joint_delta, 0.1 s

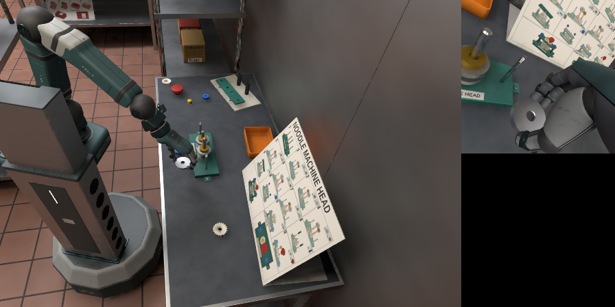R joints 104 1 124 18 0, -35 -457 87, 0 0 -100, -23 -97 0, 44, tips 15 18 124, 24 77 125, 6 76 125. Torso joints 505. Base. Camera -693 -677 883, 68 6 -73, 16 -98 7

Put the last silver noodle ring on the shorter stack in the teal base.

R452495443563500485t501515498i500492499m500493499 B500500500
